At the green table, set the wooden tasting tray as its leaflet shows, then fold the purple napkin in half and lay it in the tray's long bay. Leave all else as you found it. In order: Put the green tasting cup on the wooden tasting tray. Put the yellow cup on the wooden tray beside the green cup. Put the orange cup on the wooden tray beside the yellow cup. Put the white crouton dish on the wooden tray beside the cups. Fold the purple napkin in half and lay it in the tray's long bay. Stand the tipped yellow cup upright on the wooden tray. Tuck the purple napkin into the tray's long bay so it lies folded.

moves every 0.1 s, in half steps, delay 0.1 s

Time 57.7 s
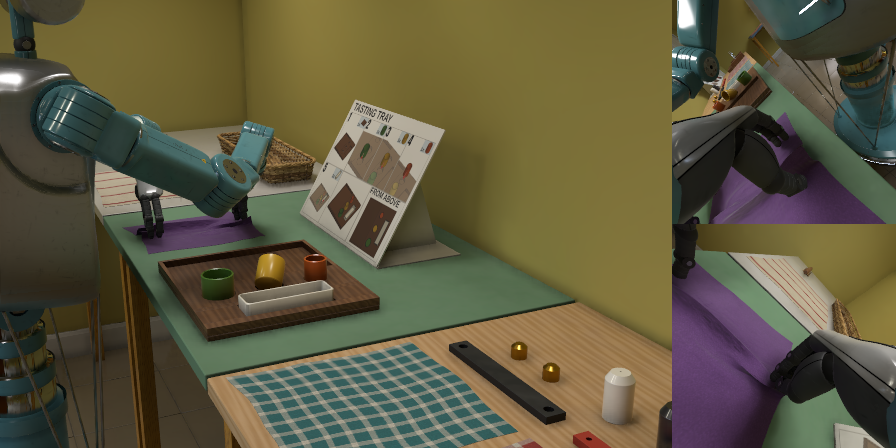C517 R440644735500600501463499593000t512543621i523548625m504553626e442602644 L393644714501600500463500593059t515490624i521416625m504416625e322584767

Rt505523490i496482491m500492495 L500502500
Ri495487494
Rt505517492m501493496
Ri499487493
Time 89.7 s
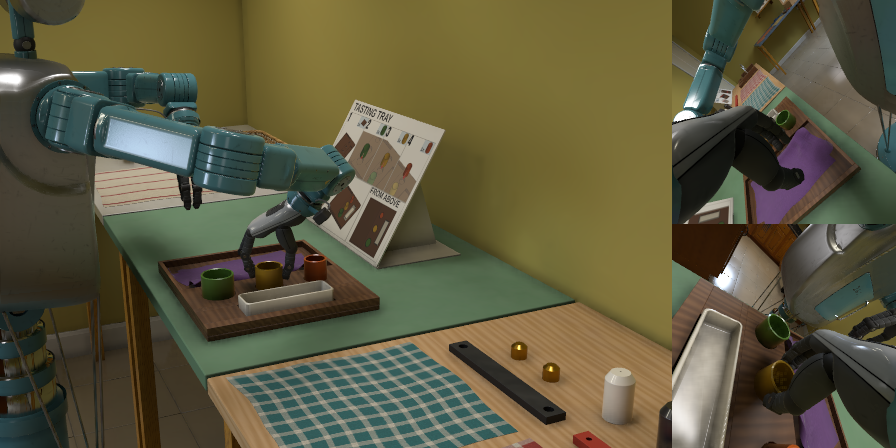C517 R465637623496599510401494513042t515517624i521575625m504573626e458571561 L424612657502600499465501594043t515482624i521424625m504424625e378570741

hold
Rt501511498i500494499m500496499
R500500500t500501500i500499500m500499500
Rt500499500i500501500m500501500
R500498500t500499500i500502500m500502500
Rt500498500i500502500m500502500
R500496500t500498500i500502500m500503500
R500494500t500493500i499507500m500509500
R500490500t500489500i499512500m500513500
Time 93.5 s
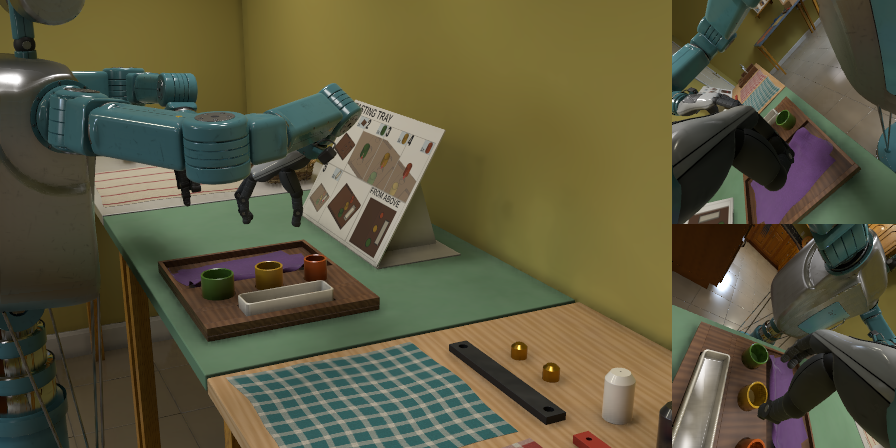C517 R468609616496599510401494513070t515504624i521589626m504589625e455565555 L424612657502600499465501594000t522455581i517451625m506457577e378570741

L522508512500488500500t499501499m500500497
L540516520500480500500i500499500
L554522528500472500500i500498501
L564524532500466500500i500498501
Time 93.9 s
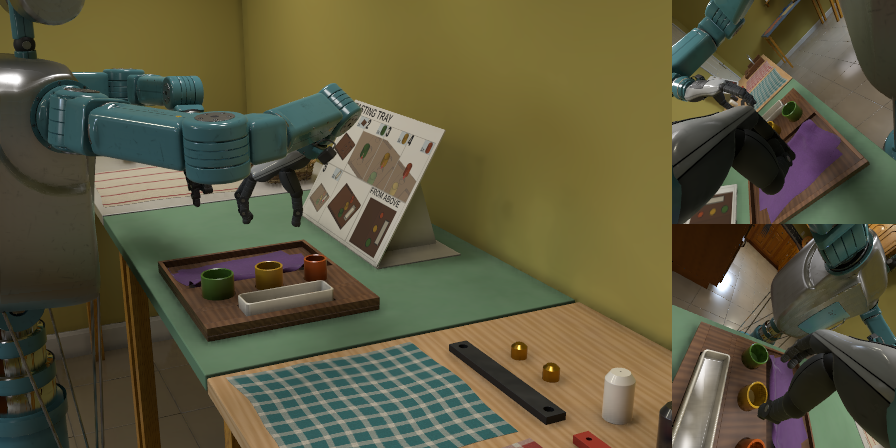C517 R468609616496599510401494513070t515504624i521589626m504589625e455565555 L432615661501600499453501588000t522456581i518454624m506457575e378571740

L568524534500464500500
L568524534500464500500e508500488
L568526534500466500500e510498486
L566526534502466500500
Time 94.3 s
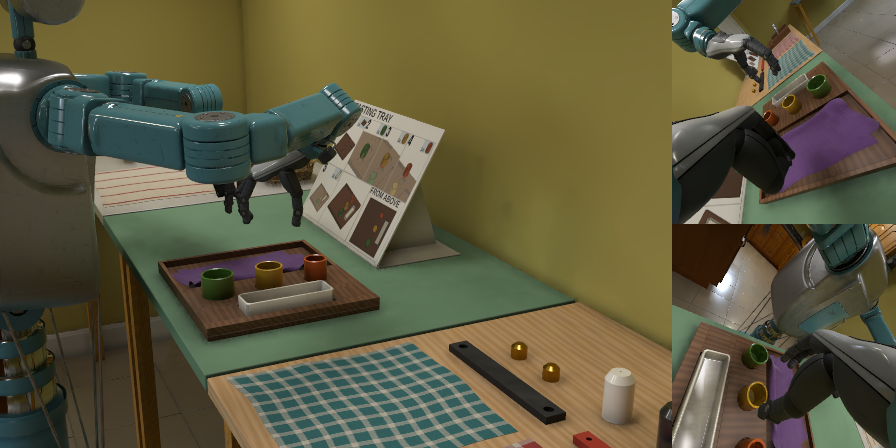C517 R468609616496599510401494513070t515504624i521589626m504589625e455565555 L445619667501600499434501575000t521456580i518452625m506457575e379572739

L566530534502464500500
L564534530500464500500
L558544528500464500500
L546556524500472500500
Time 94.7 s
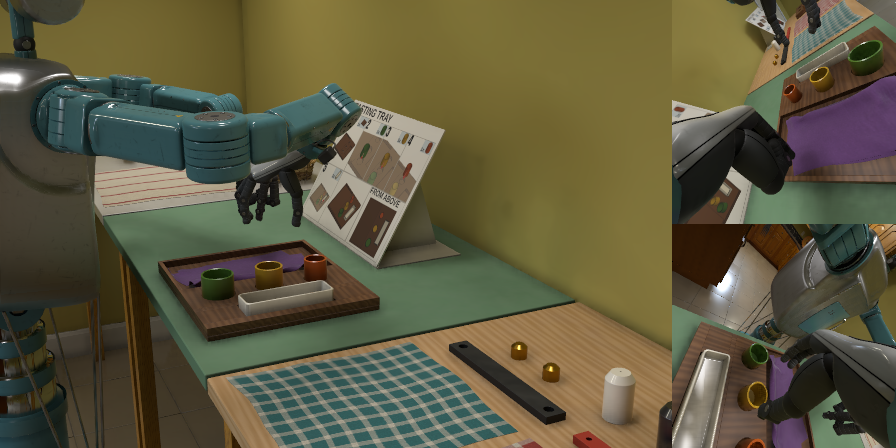C517 R468609616496599510401494513070t515504624i521589626m504589625e455565555 L460628675500600500415500553000t521456580i518452625m506457575e383575733

L530566516
L516564508
L504550502
L500530500
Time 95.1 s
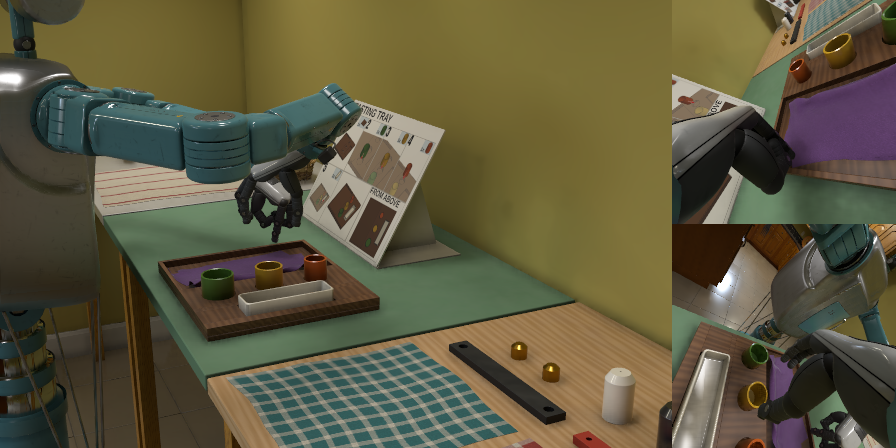C517 R468609616496599510401494513070t515504624i521589626m504589625e455565555 L464639677499600500412500548000t521456580i518452625m506457575e384581729

hold
hold
hold
L500504500
L500510500
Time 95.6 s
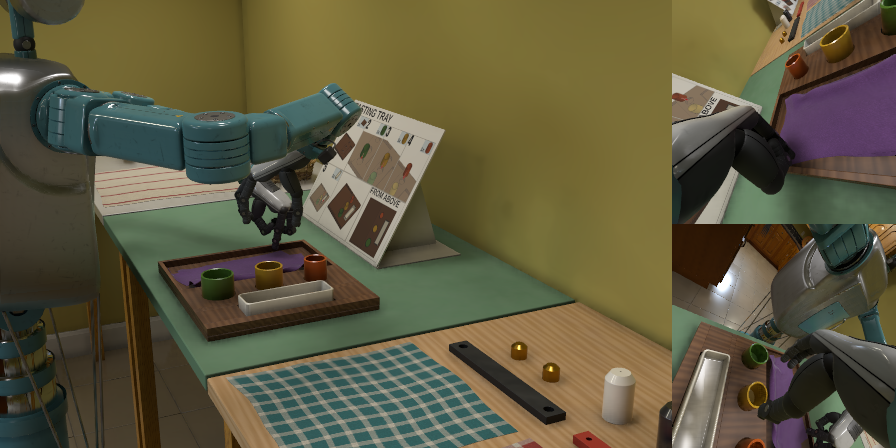C517 R468609616496599510401494513070t515504624i521589626m504589625e455565555 L464642677500600500412500548000t521456580i518452625m506457575e383583728

L500512500
L500504500
hold
L500500500
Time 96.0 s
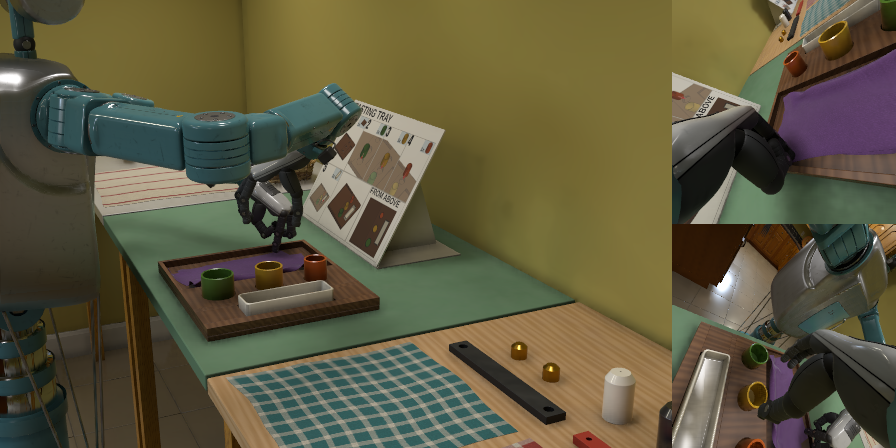C517 R468609616496599510401494513070t515504624i521589626m504589625e455565555 L464643677500600500412500548000t521456580i518452625m506457575e383584728

hold
hold
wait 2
L500502500
hold
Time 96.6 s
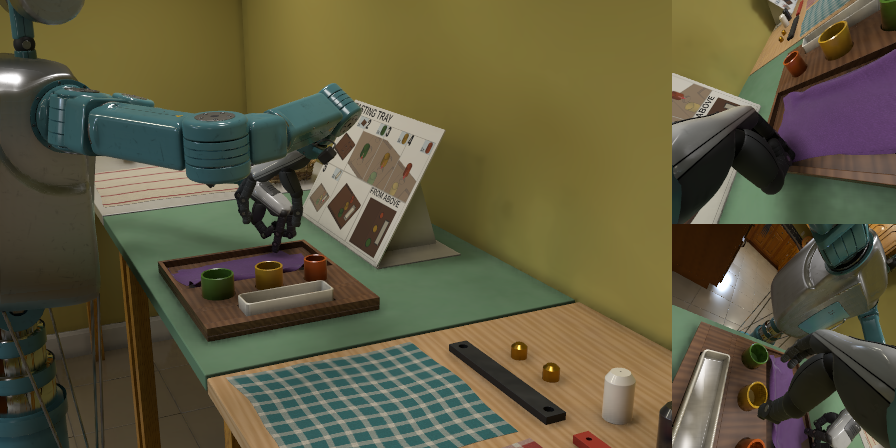C517 R468609616496599510401494513070t515504624i521589626m504589625e455565555 L464643677500600500412500548000t521456580i518452625m506457575e383584728

L500504500
hold
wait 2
L504502500i499500500
L508502500
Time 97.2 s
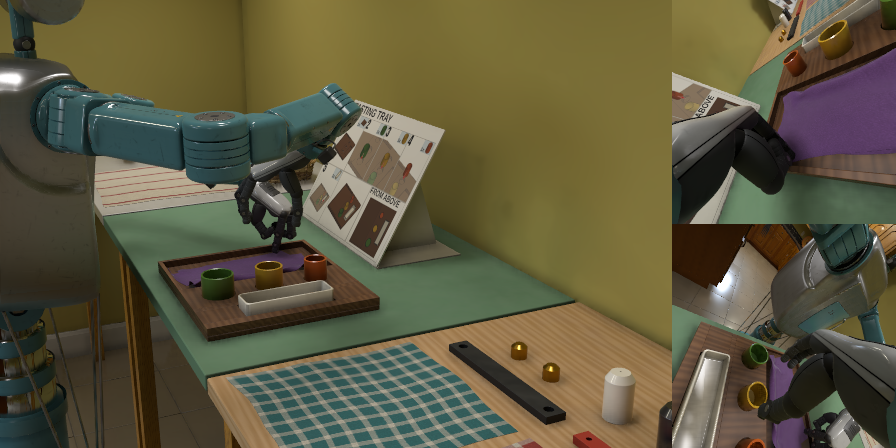C517 R468609616496599510401494513070t515504624i521589626m504589625e455565555 L464644677500600500412500548000t521456580i517453624m506457575e384584727

L510502500
R502500500 L512502500
L516502502i499498501
L518502500
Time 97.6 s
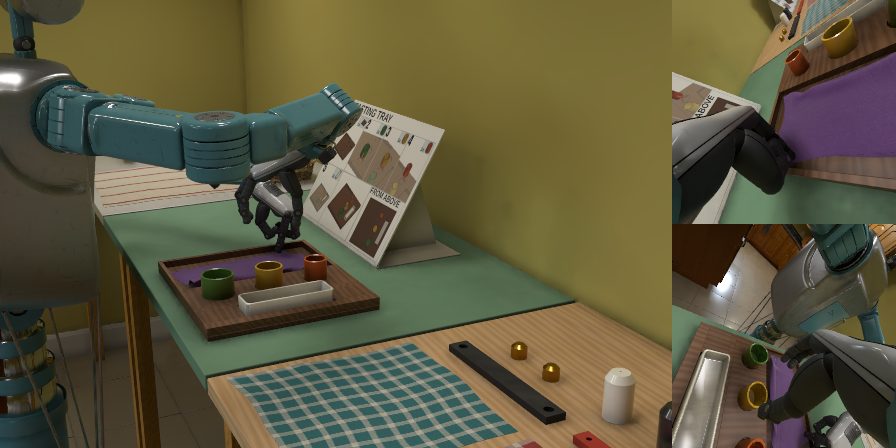C517 R468609616496599510401494513070t515504624i521589626m504589625e455565555 L467644677500600500412500548000t521456580i517454624m506457575e385584725

L516502500i499497501
L516502500
L514502500
L512502500i499497501
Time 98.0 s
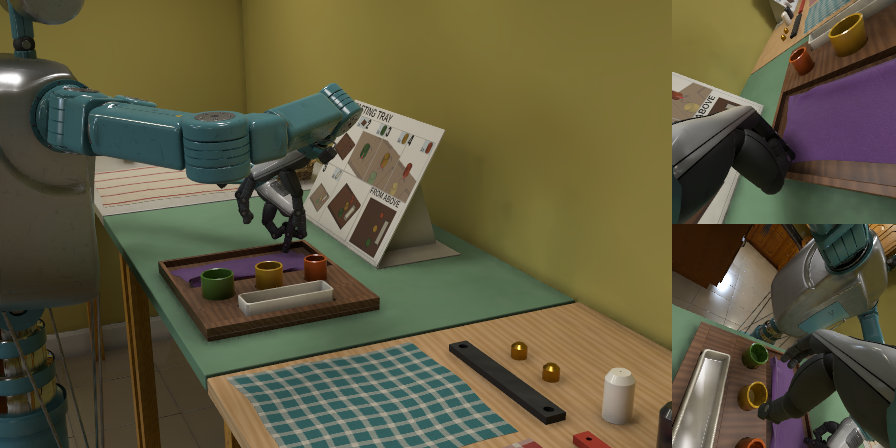C517 R468609616496599510401494513070t515504624i521589626m504589625e455565555 L470644677500600500412500548000t521456580i517453624m506457575e386584722

hold
Li499497501
Li499497501
hold
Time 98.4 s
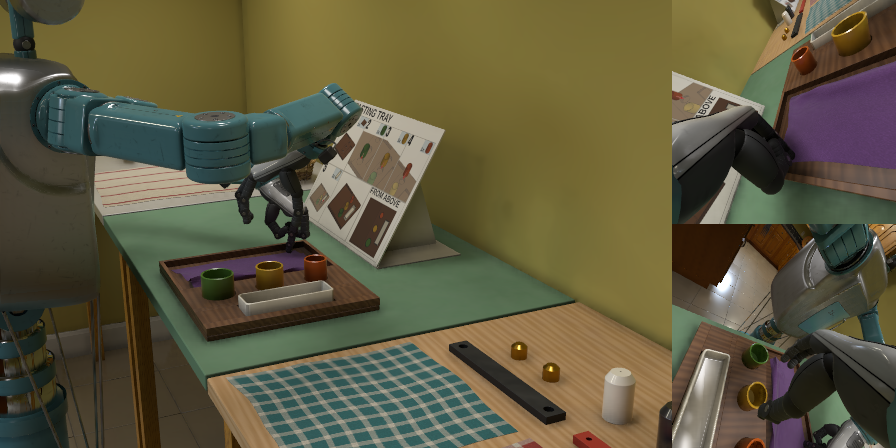C517 R468609616496599510401494513070t515504624i521589626m504589625e455565555 L471644677500600500412500548000t521456580i517452624m506457575e387584720

hold
hold
hold
hold
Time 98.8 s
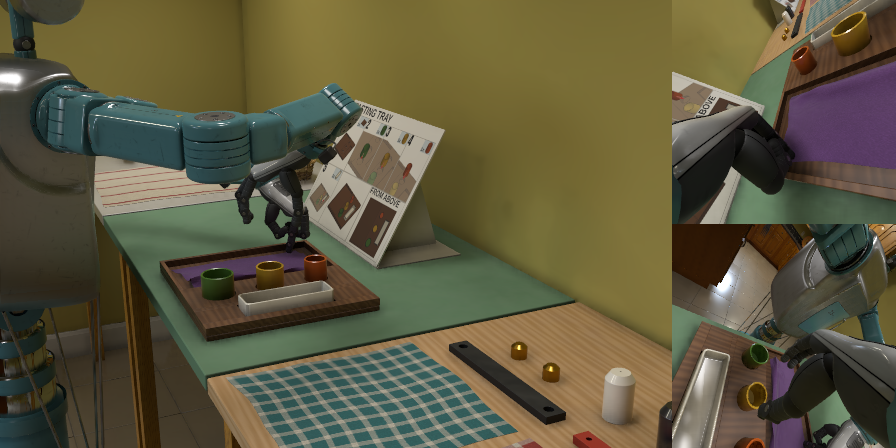C517 R468609616496599510401494513070t515504624i521589626m504589625e455565555 L471644677500600500412500548000t521456580i517452625m506457575e387584720

hold
hold
hold
hold
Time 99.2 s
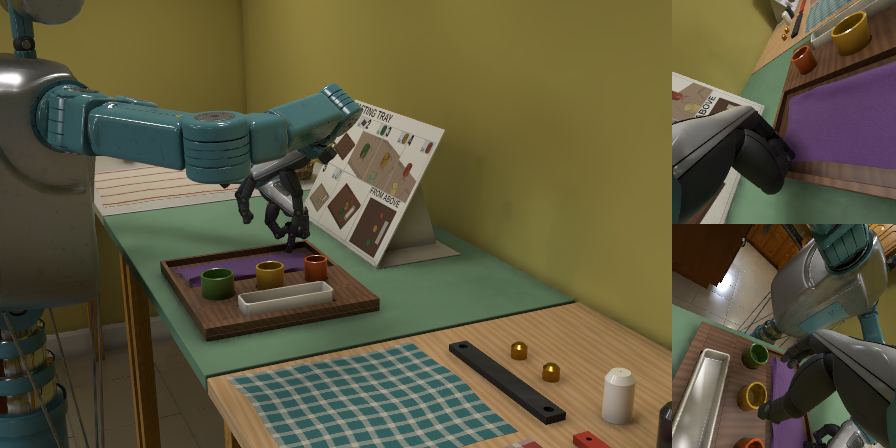C517 R468609616496599510401494513070t515504624i521589626m504589625e455565555 L471644677500600500412500548000t521456580i517452625m506457575e387584720

hold
hold
hold
hold
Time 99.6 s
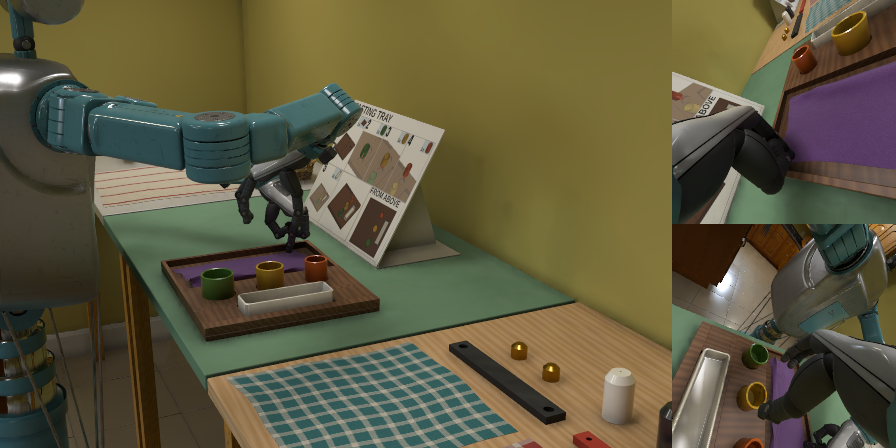C517 R468609616496599510401494513070t515504624i521589626m504589625e455565555 L471644677500600500412500548000t521456580i517452625m506457575e387584720

hold
L500496500
L502488500
L502468502i500499500
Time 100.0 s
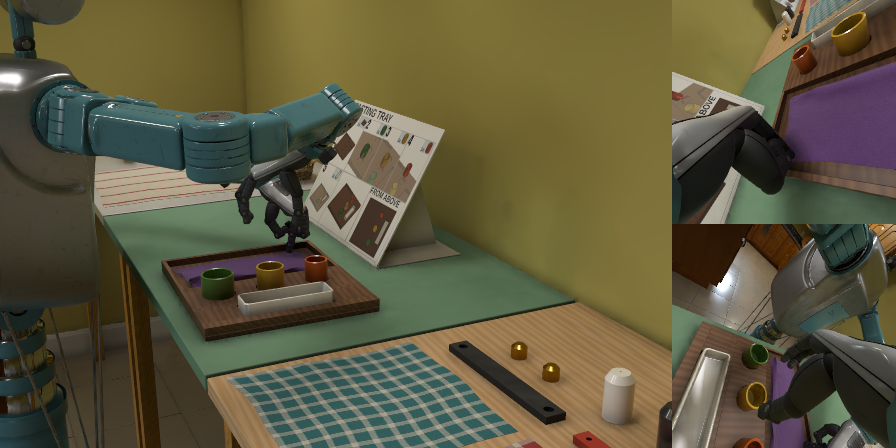C517 R468609616496599510401494513070t515504624i521589626m504589625e455565555 L471643677500600500412500548000t521456580i517450625m506457575e387584721

L498446502i500502499
L492420504
L484406510i500502500
L462412526e478450560
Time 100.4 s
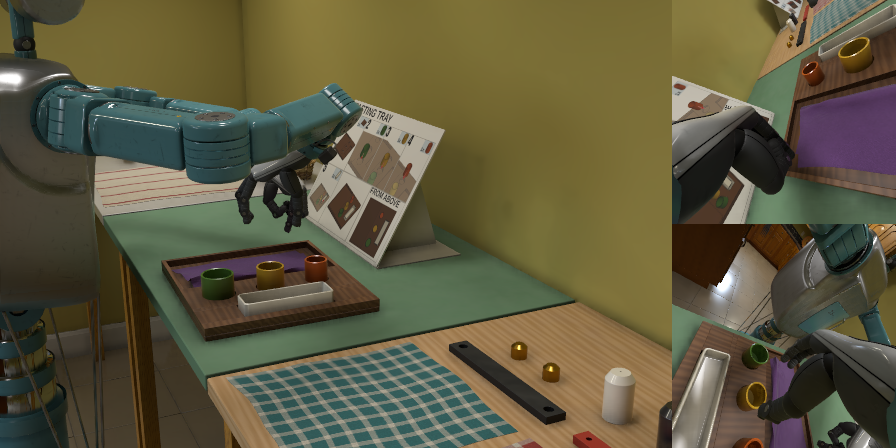C517 R468609616495599510401494513070t515504624i521589626m504589625e455565555 L470627678500600500412500548000t521456580i517452624m506457575e386576726

L438428540e462456580
L420446550
L416458554
L418466552i500499500
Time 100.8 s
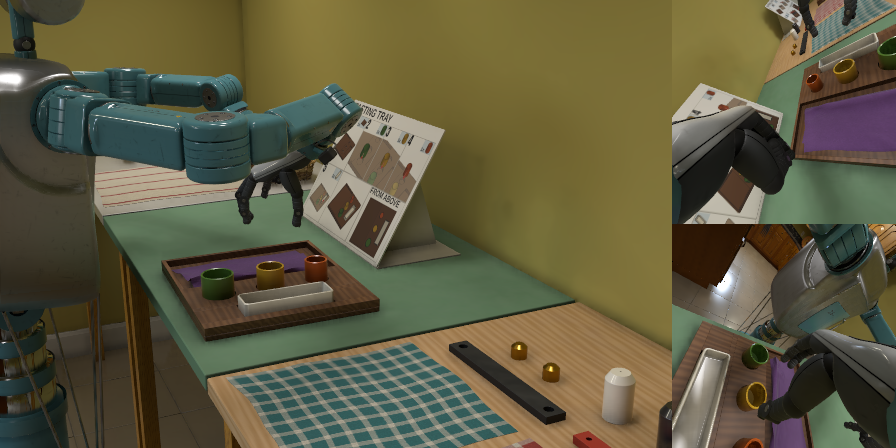C517 R468609616495599510401494513070t515504624i521589626m504589625e455565555 L455615688501600500412501548000t521456580i517453624m506457575e376569744

L424470548
L440476536
L458486526500500502500i500502500
L480494514
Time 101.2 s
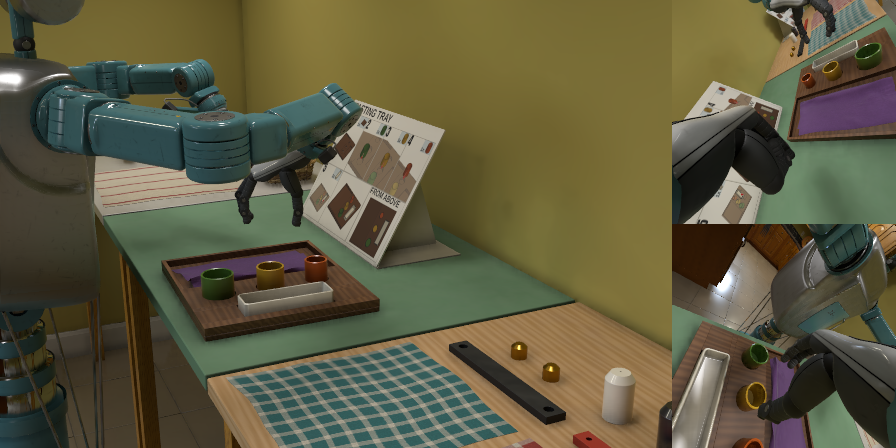C517 R468609616495599510401494513070t515504624i521589626m504589625e455565555 L442610696501600500412500548000t521456580i517452624m506457575e367568753

hold
L500500500i500499500
hold
Li500498501
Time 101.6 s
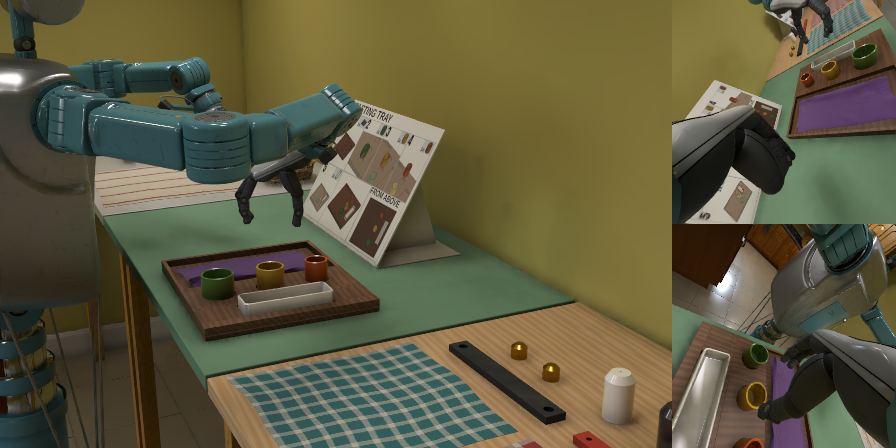C517 R468609616495599510401494513070t515504624i521589626m504589625e455565555 L441609697500600500412500548000t521456580i517454624m506457575e364567755

Lt499500508i499490503m500500504
Lt498508529i499472505m499498520
Lt495533542i501456502m498478542
Lt495551533i503456498m498445544
Lt497545514i505469495m499447527
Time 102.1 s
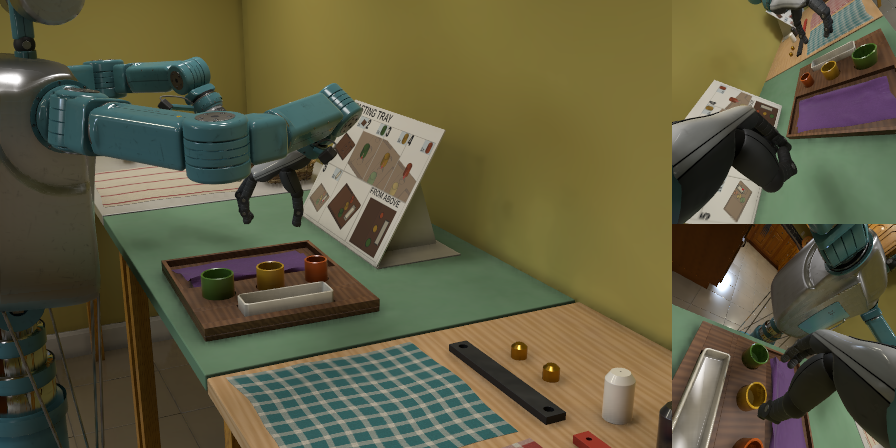C517 R468609616496599510401494513070t515504624i521589626m504589625e455565555 L441609697500600500412500548028t518474618i517417629m505446609e364567755

Lt499527499m500462507
Lt499511497i502493498m500482499
Lm500492500
hold
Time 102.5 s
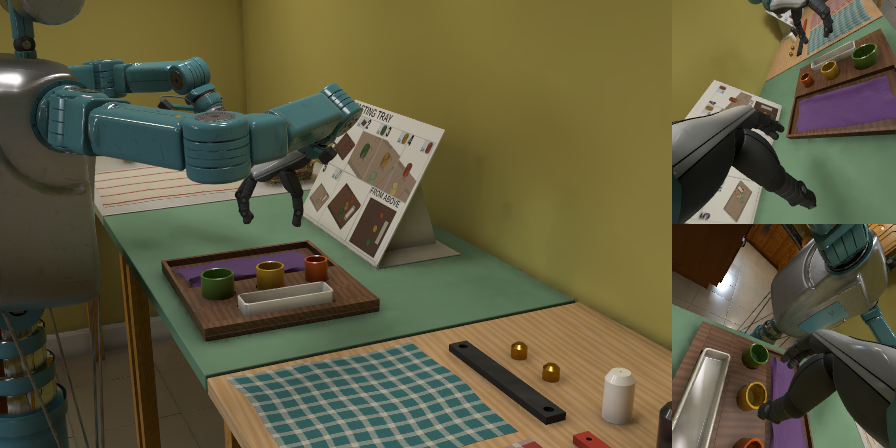C517 R468609616496599510401494513070t515504624i521589626m504589625e455565555 L441609697500600500412500548096t515511623i521394624m504396625e364567755

Lt500501500m500499500
hold
hold
hold
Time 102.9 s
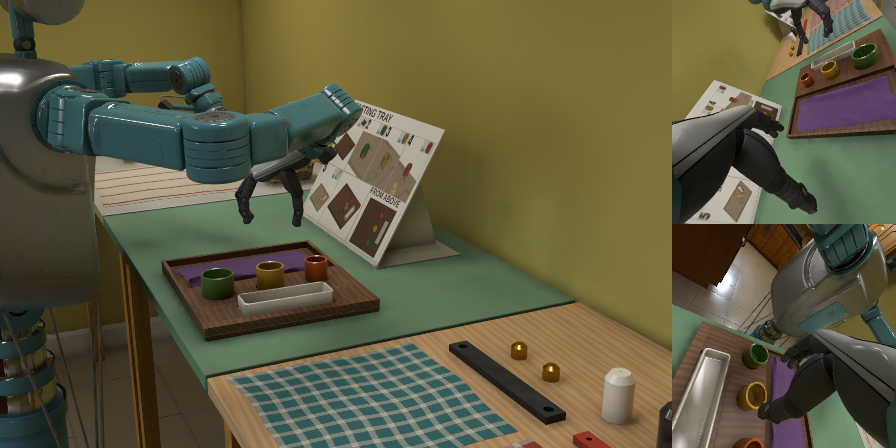C517 R468609616496599510401494513070t515504624i521589626m504589625e455565555 L441609697500600500412500548096t515513623i521394624m504394625e364567755

hold
hold
hold
hold
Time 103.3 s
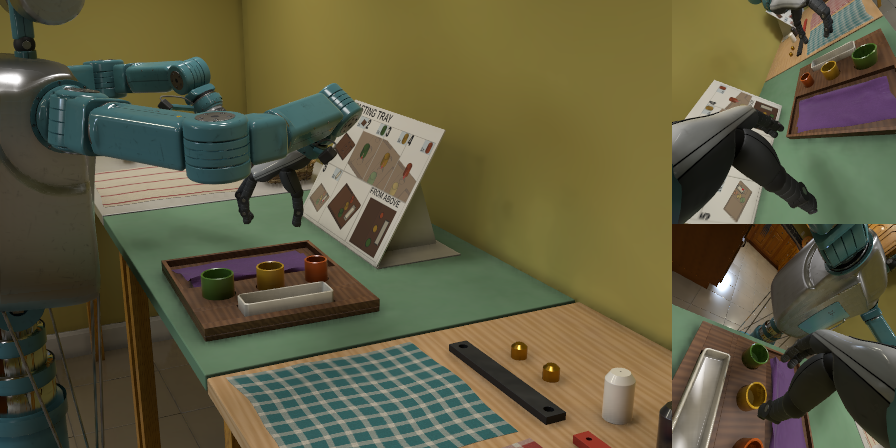C517 R468609616496599510401494513070t515504624i521589626m504589625e455565555 L441609697500600500412500548096t515512623i521394624m504394625e364567755

done
